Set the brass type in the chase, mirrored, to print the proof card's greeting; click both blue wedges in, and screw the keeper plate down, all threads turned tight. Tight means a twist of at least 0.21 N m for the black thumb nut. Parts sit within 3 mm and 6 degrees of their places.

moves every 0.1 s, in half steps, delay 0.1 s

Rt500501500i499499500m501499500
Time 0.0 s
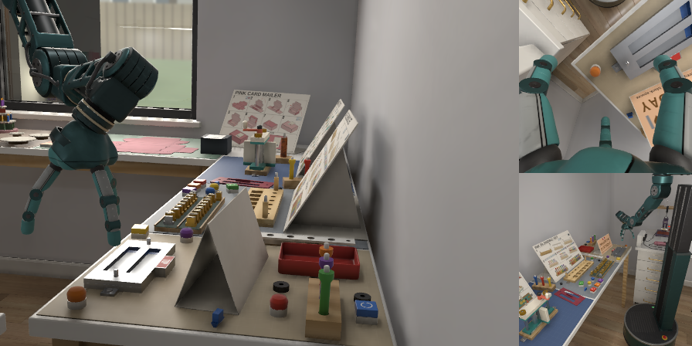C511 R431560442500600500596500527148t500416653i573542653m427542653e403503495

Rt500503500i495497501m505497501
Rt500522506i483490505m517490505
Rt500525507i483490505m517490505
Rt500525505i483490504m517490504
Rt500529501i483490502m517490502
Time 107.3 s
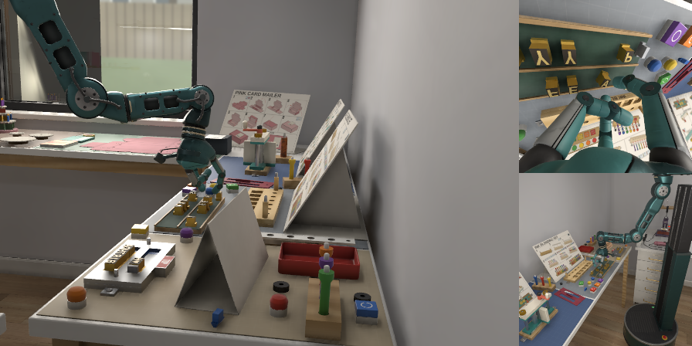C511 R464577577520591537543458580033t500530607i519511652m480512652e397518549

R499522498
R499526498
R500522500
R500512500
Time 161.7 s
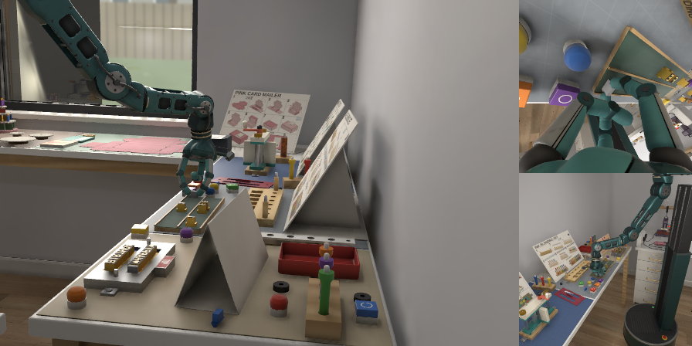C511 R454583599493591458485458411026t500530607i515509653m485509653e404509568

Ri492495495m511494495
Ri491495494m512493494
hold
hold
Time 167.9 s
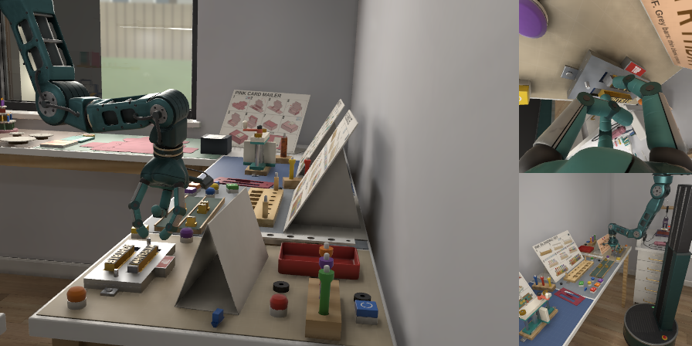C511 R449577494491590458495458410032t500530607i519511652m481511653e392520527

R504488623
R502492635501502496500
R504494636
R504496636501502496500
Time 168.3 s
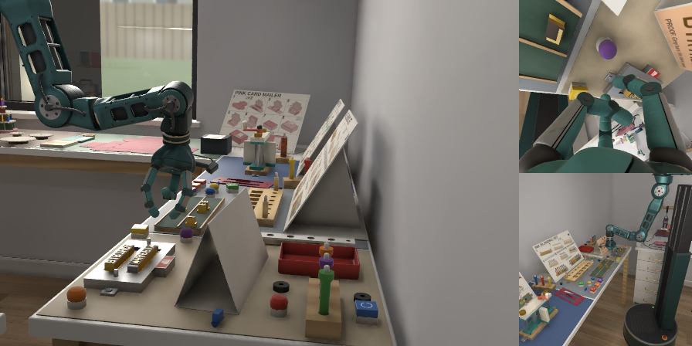C511 R450574521492590458493457410032t500529607i519511652m481511653e388522535

R504498636501502496500
R505498634
R506498630503500497500
R504498615501500496500
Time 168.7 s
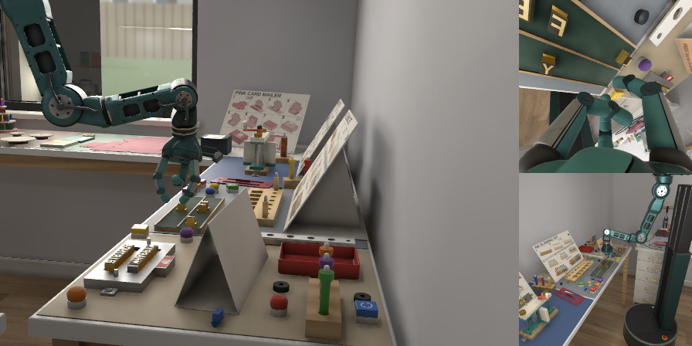C511 R451574548494590457491457410032t500530607i519511652m481511653e389522543

R503500594501502496500
R504506563
R501516535
R500518515
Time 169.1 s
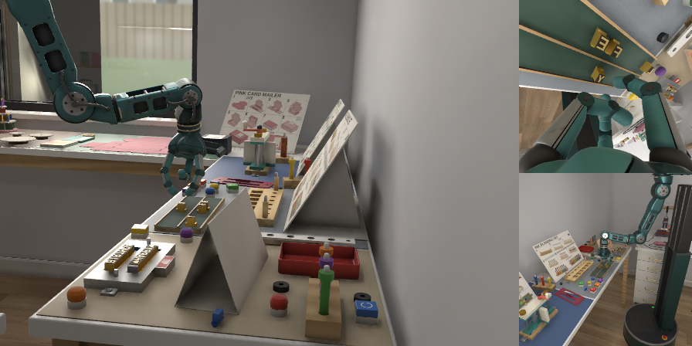C511 R451575563495590457490457410032t500530607i519511652m481511653e391521548

R501516504
R502510501
hold
hold
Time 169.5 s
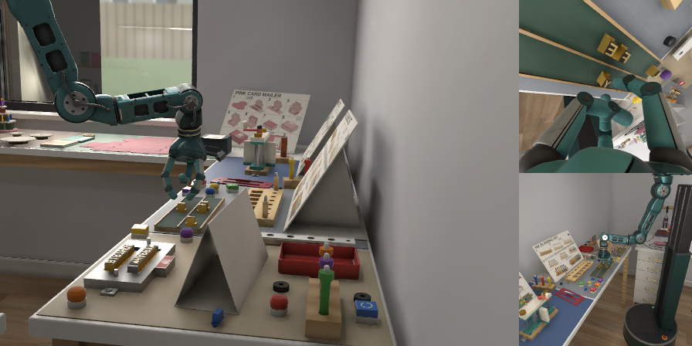C511 R451578564495591458490458410032t500530607i519511652m481511653e391521548

hold
hold
R499512498
R499522498
R500526500500502500500
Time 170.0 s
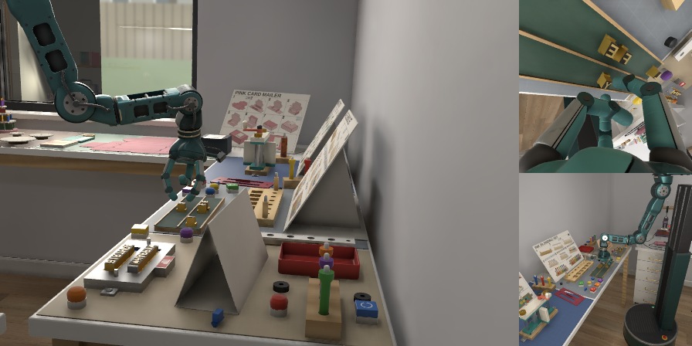C511 R451580563495591458490458410032t500530607i519511652m481511653e391521548

R502520501
R502512501
hold
hold
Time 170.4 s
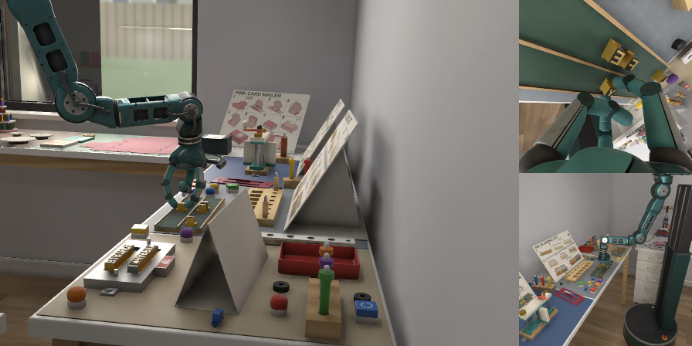C511 R451583563495591458489458410032t500530607i519511652m481511653e391521548

hold
Ri493496501m509495500
hold
Ri493496500m508495499
Ri491495498m511494497
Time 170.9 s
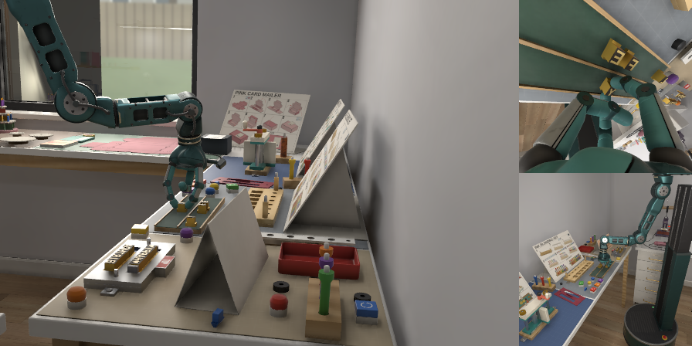C511 R451582563495591458489458410027t500530607i516509654m485509655e391521548

Ri488493496m513492494
R500502500i487492495m515492493
Ri485491492m515491492
hold
Ri485491492
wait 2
R498488499
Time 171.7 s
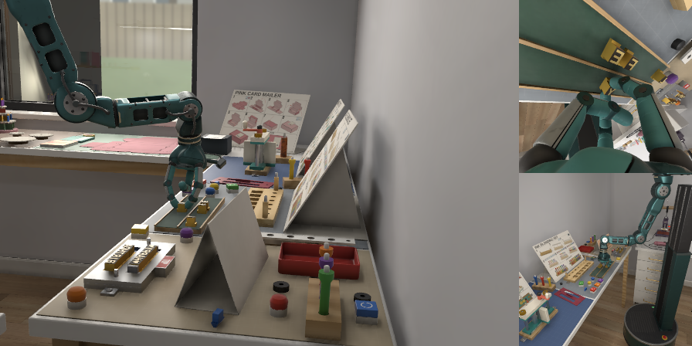C511 R451582563495591458489458410025t500530607i514508655m485508655e391521548

R498476491
R495466465
R488466437
R483468404500500500500
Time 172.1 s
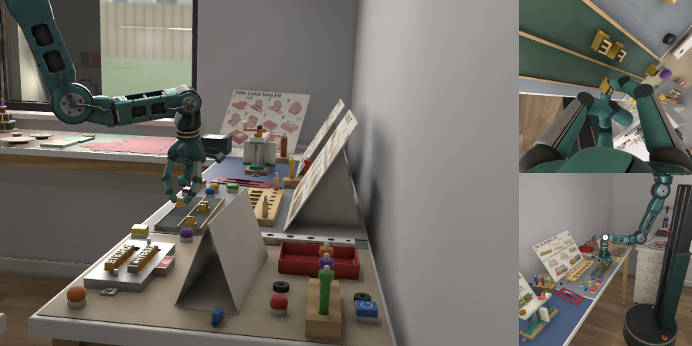C511 R450577557495591458489458410025t500530607i514508655m485508655e388522545

R479472380
R476482369500498500500
R476490367
R477498365
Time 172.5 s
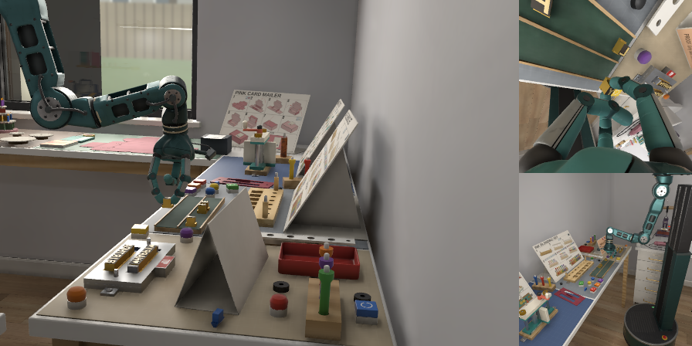C511 R445573531496591459490459409025t500529607i514508655m485508655e381524538

R479500366
R476504367
R477506371498500499500
R480510385
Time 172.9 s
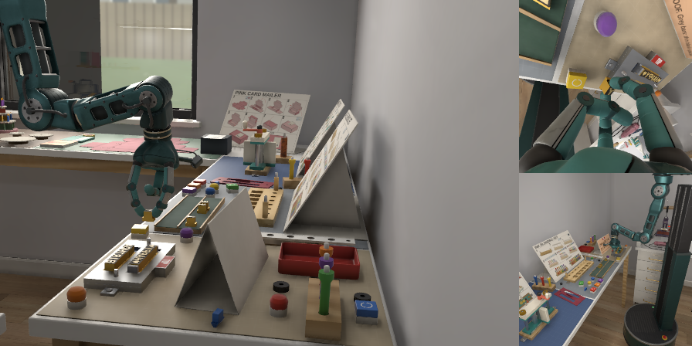C511 R440573504496591459490459409025t500530607i514508655m485508655e379524532

R485512403
R489520433
R495524459
R496524482
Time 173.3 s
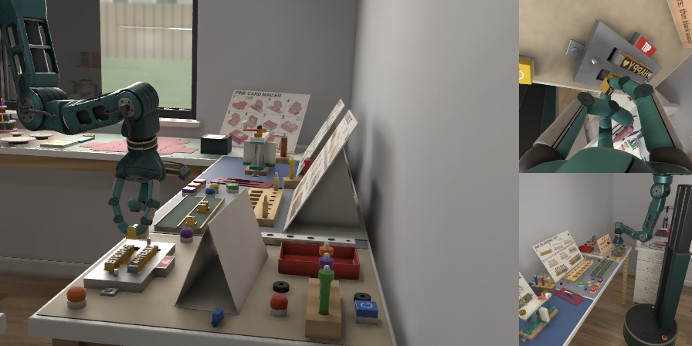C511 R438577489496591459490459409025t500530607i514508655m485508655e381524528

R499518496
R499510502
hold
hold
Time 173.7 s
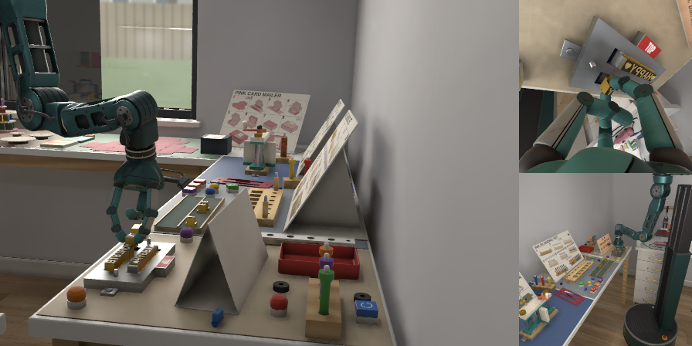C511 R438579489496591459490459410025t500530607i514508655m485508655e381524528

hold
hold
R502502499500502500500
R504504499
R504506499500502500500
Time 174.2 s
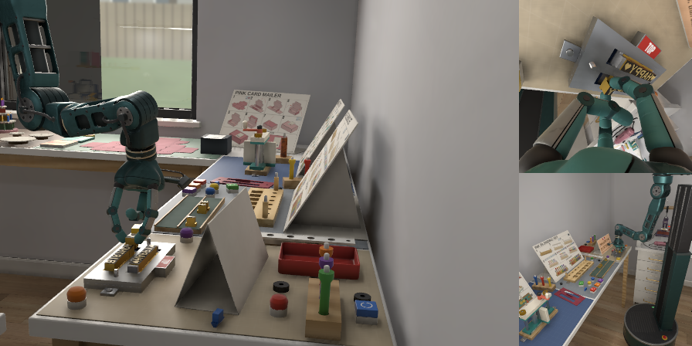C511 R438580488496591459489459410025t500530607i514508655m485508655e381523528

R502506501
R500506500
R500506500
R498508499
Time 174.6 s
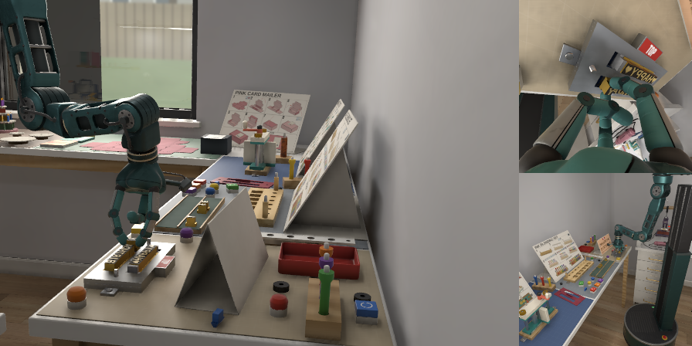C511 R438581488495591459489459410025t500529607i514508655m485508655e381523528

R500508500
R499506498
R501504496
hold
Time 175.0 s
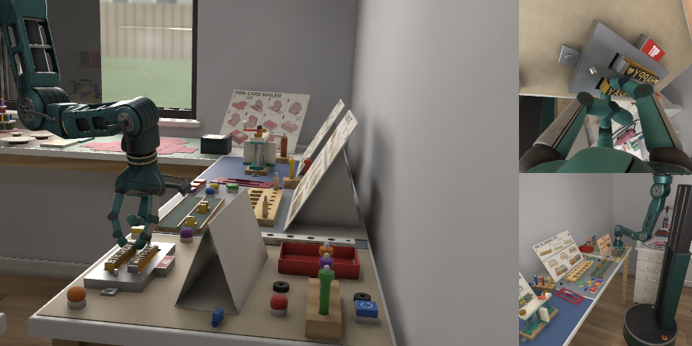C511 R438583488495591459489459410025t500530607i514508655m485508655e381523528

hold
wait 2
Ri502501500m498501500
Ri504502500m496502500
Ri505503500m495503500
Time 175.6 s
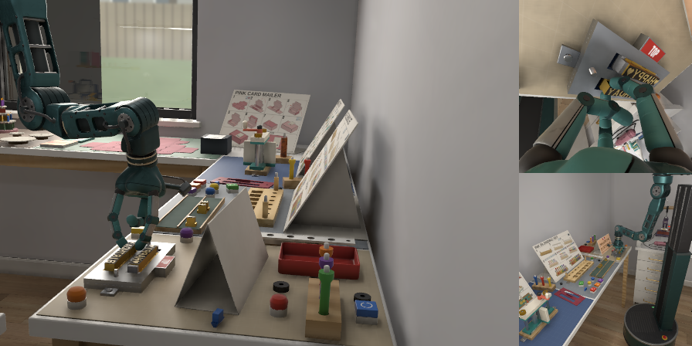C511 R438583488495591459489459410027t500530607i516509655m484509655e381523528

hold
Ri501500500m499500500
Ri499500499m501499499
Ri499499498m501499498
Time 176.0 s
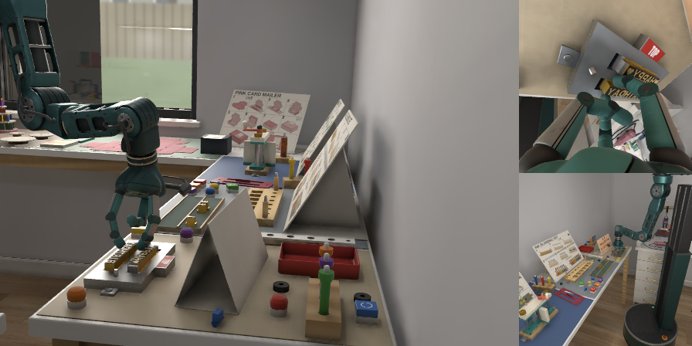C511 R438583488495591459489459410031t500530607i518510654m482511654e381523528

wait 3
Ri501501500
hold
Ri502501500m498501500
hold
hold
